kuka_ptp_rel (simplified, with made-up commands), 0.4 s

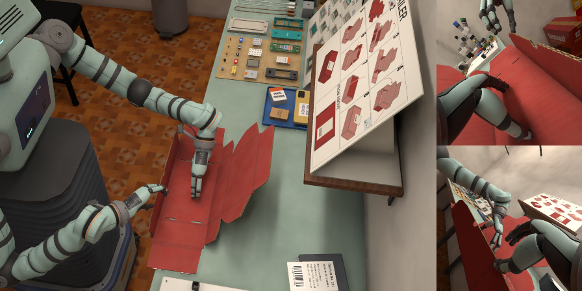R joints 14 22 -3 128 74 -66 -3, 464 -119 892, 39 47 -79, 56 56 61, 39, tips 14 13 104, 17 65 105, 4 65 105. L joints 57 14 -21 71 95 -103 -13, 546 7 814, -10 -5 -99, -11 99 -4, 81, tips 13 8 103, 18 -89 104, 3 -90 105. Torso joints 194. Base. Camera 747 -770 1935, -11 63 -76, 99 16 -1

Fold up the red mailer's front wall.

R: PTP_REL {A1 3.57, A2 -1.70, A3 4.35, A4 -4.14, A5 -3.74, A6 -5.39, A7 17.69}
R: GRIP(40.1)
R: SET_thumb({thumb_x -1.2, thumb_y -0.1, thumb_z 0.2})
L: PTP_REL {A1 0.00, A2 -0.05, A3 0.01, A4 -0.16, A5 -0.05, A6 0.07, A7 -0.13}
L: GRIP(69.9)
